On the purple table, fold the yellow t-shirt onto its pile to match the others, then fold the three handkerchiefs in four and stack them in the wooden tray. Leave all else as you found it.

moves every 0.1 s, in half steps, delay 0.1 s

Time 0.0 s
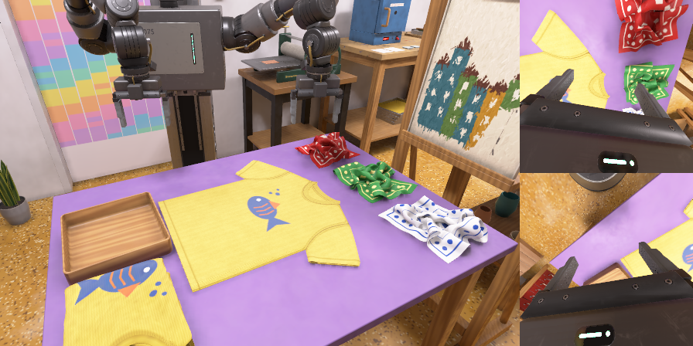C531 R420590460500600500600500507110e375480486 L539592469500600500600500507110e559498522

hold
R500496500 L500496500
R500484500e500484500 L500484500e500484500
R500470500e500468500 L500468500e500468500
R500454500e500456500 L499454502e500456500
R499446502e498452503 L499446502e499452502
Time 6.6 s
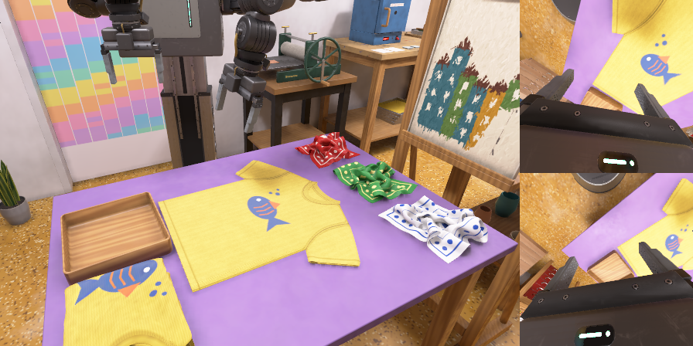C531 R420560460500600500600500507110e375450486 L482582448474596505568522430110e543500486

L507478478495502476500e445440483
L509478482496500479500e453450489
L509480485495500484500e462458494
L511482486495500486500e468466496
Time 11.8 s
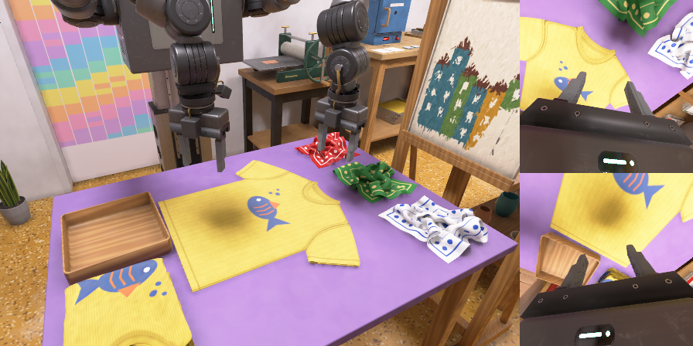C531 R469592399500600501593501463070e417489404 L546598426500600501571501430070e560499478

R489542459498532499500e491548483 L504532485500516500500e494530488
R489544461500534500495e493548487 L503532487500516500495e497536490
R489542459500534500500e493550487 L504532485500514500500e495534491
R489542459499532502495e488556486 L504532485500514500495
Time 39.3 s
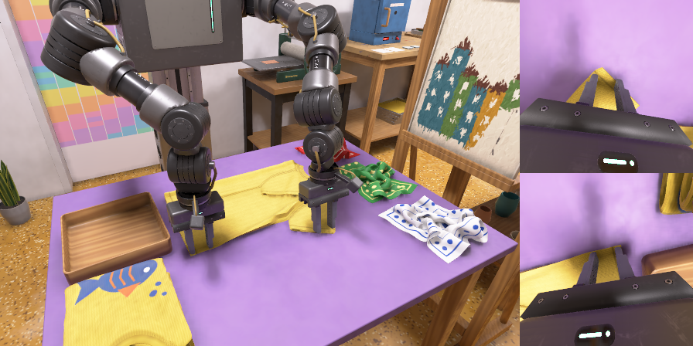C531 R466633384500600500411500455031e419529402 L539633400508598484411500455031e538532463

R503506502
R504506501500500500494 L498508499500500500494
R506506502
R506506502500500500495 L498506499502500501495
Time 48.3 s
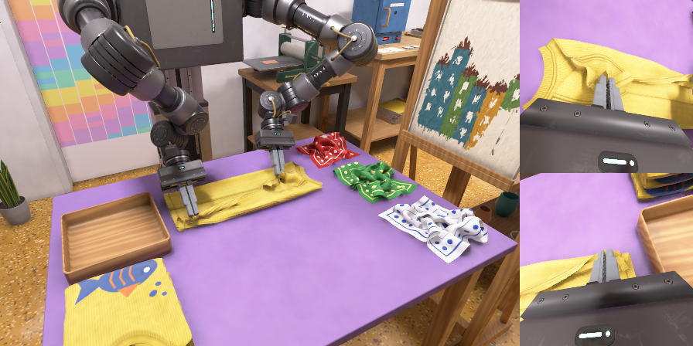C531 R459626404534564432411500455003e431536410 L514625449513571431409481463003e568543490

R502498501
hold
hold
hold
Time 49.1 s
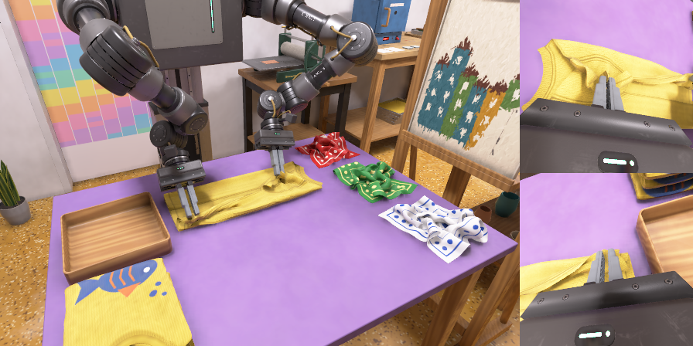C531 R459625404534564432411500455016e431536410 L514625449513571431409481463006e568542490

hold
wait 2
L500500500
hold
hold
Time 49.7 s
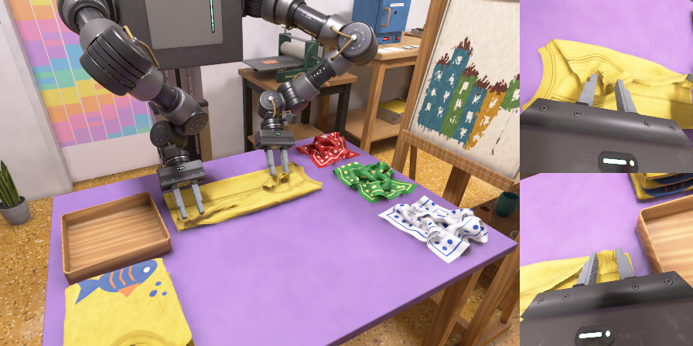C531 R459625404534564432411500455032e431536410 L514625449513571431409481463032e568542490

R498502506504500501500 L488504506505500504500e524528544
R494502511508500503500 L489504511506502505500e543552588
R495502514508500503500 L493502515509502505500e539560598
R496500515508500503500e496482495 L501500516509502505500e520554579
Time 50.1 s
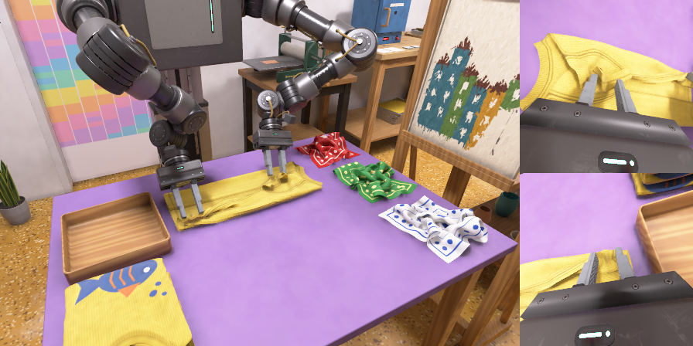C531 R459626405533567434411500455032e430535409 L512625450511573433409480463032e572548499

R495502514509500505500 L503500512509500505500e505542546
R493504512509500505500 L503504515510500503500e493530515
R491504515514500505500 L497504518513502503500e481512475
R489502524518500509500 L493506525519502505500e475496448
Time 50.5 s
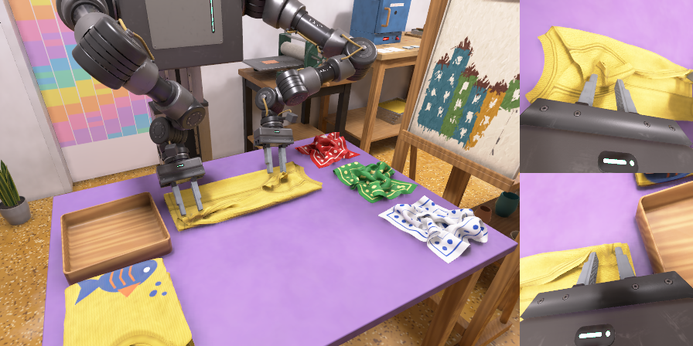C531 R458627408531572438411500455032e429532408 L512625453509578438410479462032e574556509

R486500532523500510500 L492504530522502507500e473474437
R484500538526500512500e457488474 L492504534526500505500e478458427
R484498538527500514500e445494473 L492502537529502505500e478442430
R483500535527500514500 L492502534529502505500e484438442
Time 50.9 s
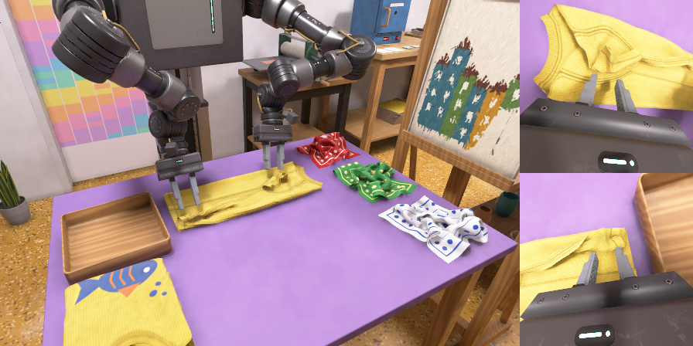C531 R455627415525583451411500455032e423528404 L510626459504587450411481460032e570553499

R485498536529498512500 L494500531528502504500e488438450
R489492537526498512500 L498494529526500502500e487436455
R492484534523500510500 L501486528523500500500e489438459
R490474533521500511500 L505476526523500500500e492444471
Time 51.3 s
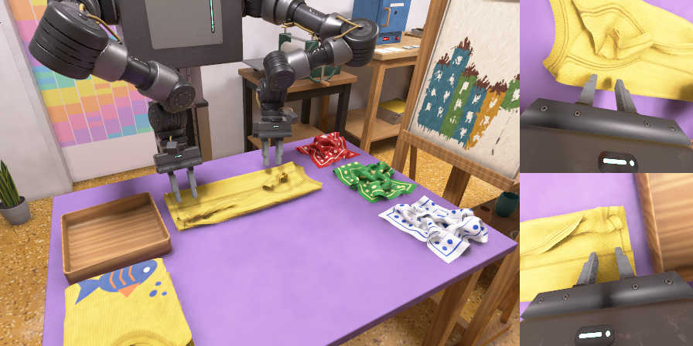C531 R452626422517593467411500454032e416525400 L509625465501594467411486457032e567541489

R493464532521500511500 L508468526522502501500e498440483
R496454532521500511500 L512458524522502501500e503426487
R498450529520500510500 L516454522520500500500e501420488
R499452524518500509500 L514454518518500499500e503430492
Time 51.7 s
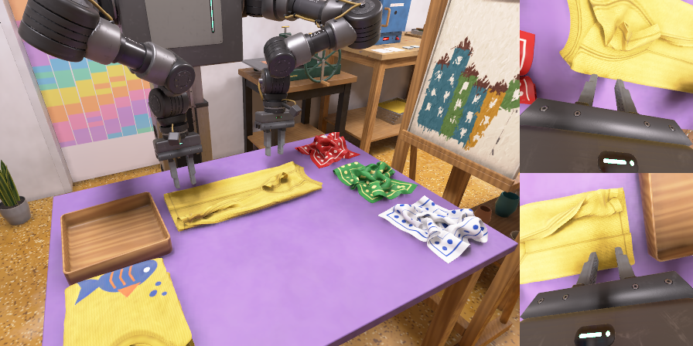C531 R450618428510598481411500455032e415518399 L511618470500598481411492456032e567528484

R498460519517500508500 L512460514514500501500e509448505
R500468513514500505500 L511468509512500501500
R501478508508500503500 L510480507507500500500
R502486504 L506488502
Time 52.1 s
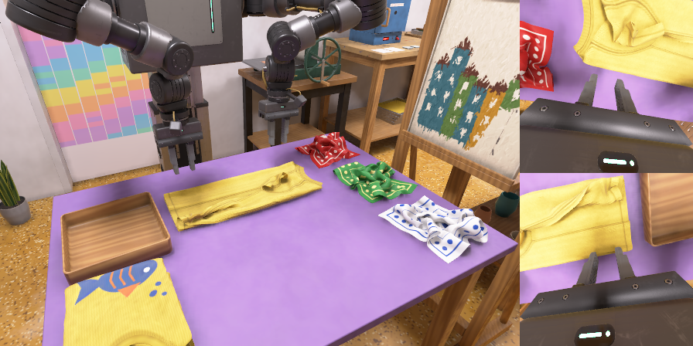C531 R450610432505600492411501455032e413510399 L513610473500599490411495455032e568517485

R500496503
hold
hold
R502502491502500501500 L499500489503500500500
R503502482502500501497 L500500477
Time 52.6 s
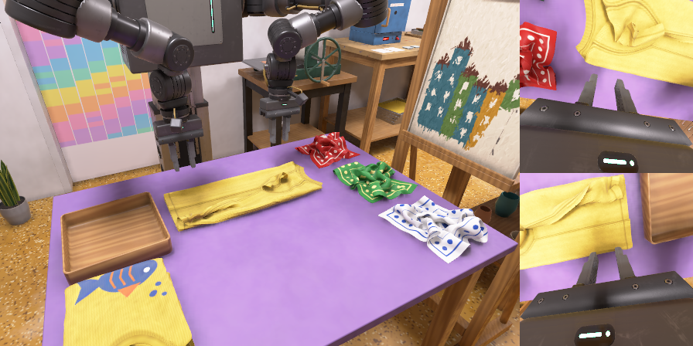C531 R450609433505600492411501455032e413509399 L514609473500600491411496455032e569515485

R505504474503500502500 L501500463503500500500
R508506466503500502500 L503502454504502501500
R511508456506502502495 L503504444506500499500
R515512448506500502494 L504508435506500499503
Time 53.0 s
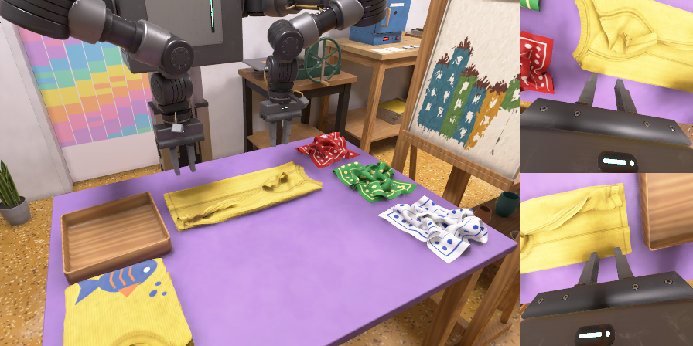C531 R452610426503600494411500455026e409509398 L514610465500600494411497455032e567515483

R513518444505500504500 L504510432506500499500
R514520443505500504497 L506512434507500500500
R517522445506500502500 L506512439507500500500
R518522443504500501500 L508514440
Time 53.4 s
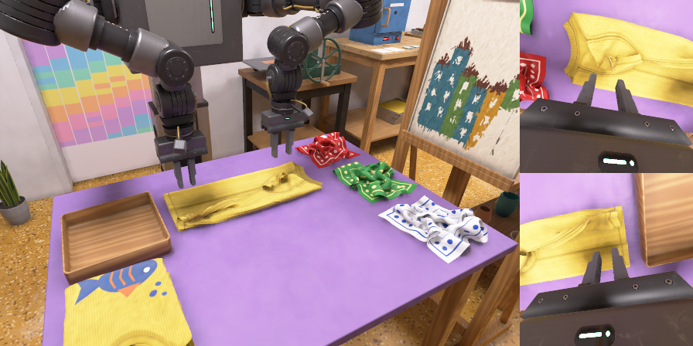C531 R454613417501600498411500455020e407512397 L515611453500600498411499455035e563515479

R519526439502500501500e513512503 L509522439e475508476
R522532436 L512530439500500500500
R519538442 L510536447
R515542454 L509542459
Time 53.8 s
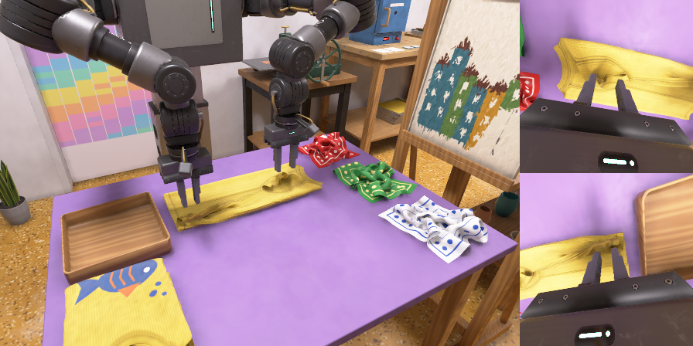C531 R459619404500600501411500455020e409515397 L517616440500600501411500455035e558518475

R508542476 L504544478
R502540494 L501540496
R498536503 L499534504
R498526503 L498526506
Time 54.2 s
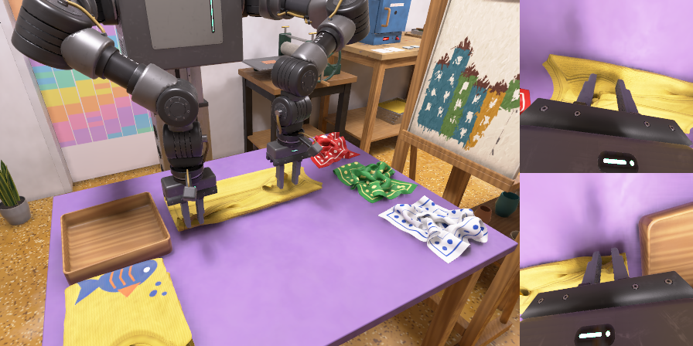C531 R461627398500600501411500455020e411522398 L518625435500600501411500455035e554524472

R498516503 L498516503
hold
hold
hold
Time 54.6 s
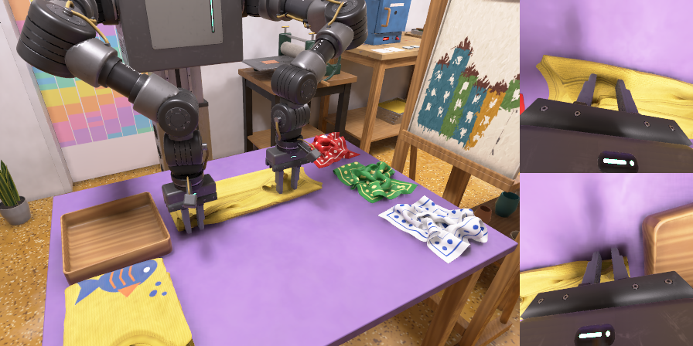C531 R460631398500600500411500455020e412524399 L518628435500600501411500455035e554527472

hold
R499498504 L499498504
R497498508 L497500510
R496498512 L493500515
R493500515 L490500520
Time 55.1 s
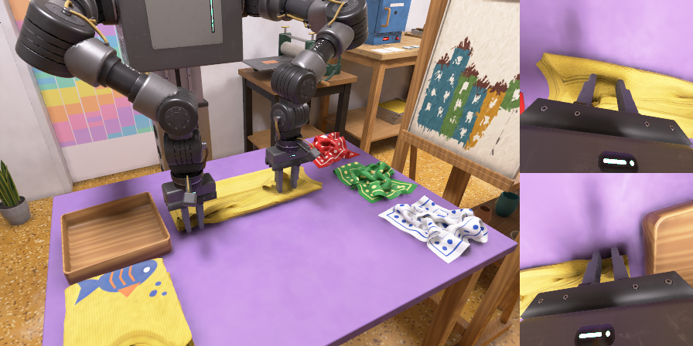C531 R460631399500600500411500455020e411524399 L518628437500600501411500455035e554527473

R491500521 L488500526
R489500524 L486502532
R489498524 L484502533
R486498525 L484500533
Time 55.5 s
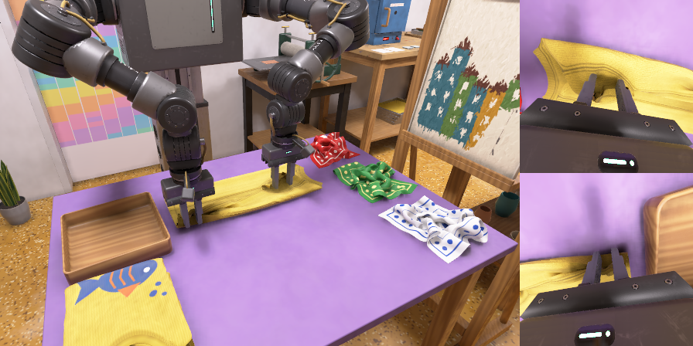C531 R458631404500600500411500455020e410524398 L515629442500600500411500455035e556527474

R486500525 L484500533
R488500526 L484500533
R488500526 L483502535
R488500526 L483500535e502500501
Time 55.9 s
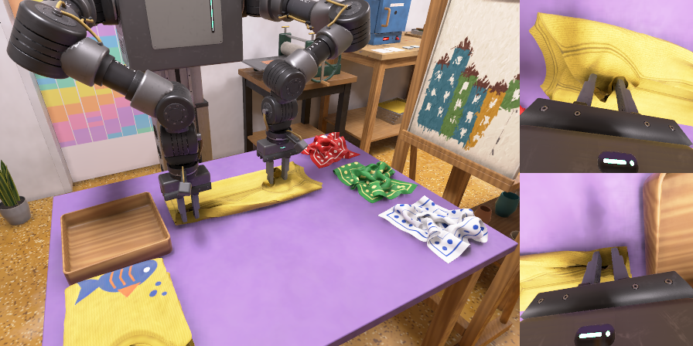C531 R456631409500600500411500455020e408525398 L512629449500600500411500455035e557528475

R488502526 L482500537
R488502526e500500500 L480500535
R488500526e500500500 L480502535
R489500524e500500500 L483500535500500500500
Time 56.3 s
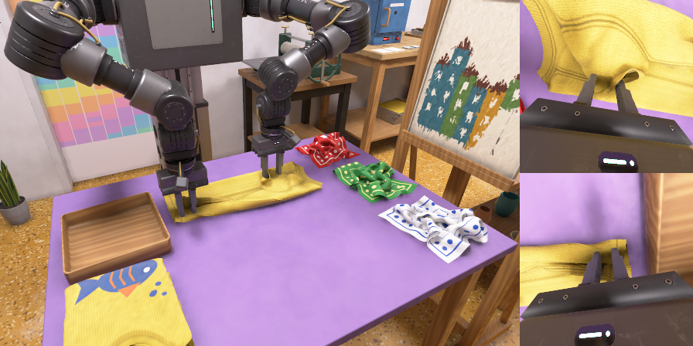C531 R453631414500600500411500455020e407525397 L508629456500600500411500455035e557529475

R489500521 L484500533
R489500521 L487500530
R490500520 L489500524
R491498518 L491498518
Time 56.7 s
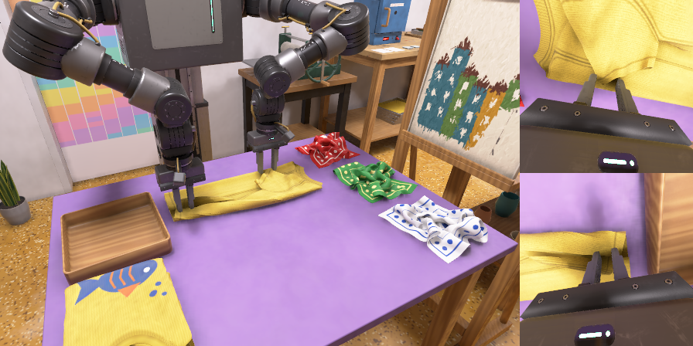C531 R451631419500600500411500455020e407525397 L505629463500600500411500455035e557530475

R494492518 L493494515
R497484518 L496488515
R499476517 L498480516
R501470516 L501474516
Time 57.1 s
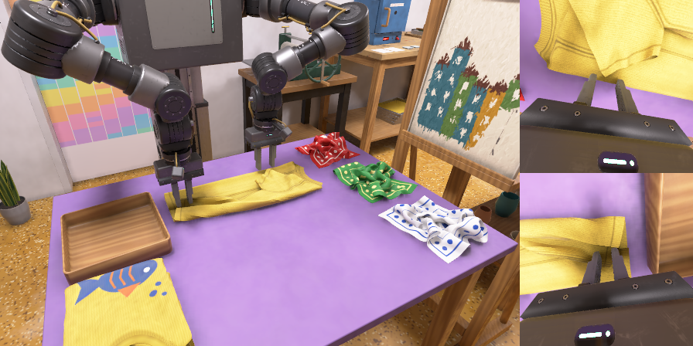C531 R449629422500600500411500455020e406524397 L504627466500600500411500455035e556530475

R502462517 L502468514
R505460516 L503466512
R505462514 L503468510
R504468511 L505472506
